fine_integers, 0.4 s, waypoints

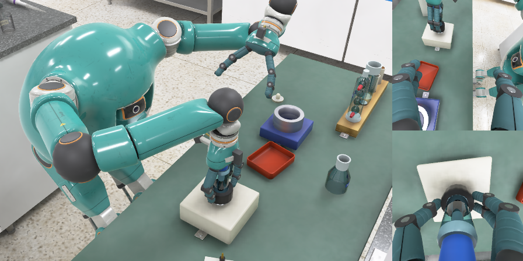R 536 -160 939, 0 0 -100, 8 100 0, 53, tips 0 -37 146, 12 33 147, -12 33 147. L 447 108 1058, -6 -74 -68, -99 -2 11, 126, tips 0 75 145, 12 -74 147, -12 -74 147. Camera 869 -793 1675, -42 66 -62, 84 54 0
53624,-15986,93861,-1310,-31349,-34,5301,0,-3685,14567,1152,3317,14680,-1152,3335,14681,44706,10820,105765,17644,-16429,6603,12610,0,7515,14544,1152,-7410,14652,-1151,-7410,14652

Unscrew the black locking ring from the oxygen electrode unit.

53616,-15997,93859,8087,-30309,-12,3364,0,-6,13152,1152,422,13782,-1152,500,13767,44697,10802,105768,17643,-16431,6601,12610,0,7516,14543,1152,-7410,14652,-1151,-7410,14652
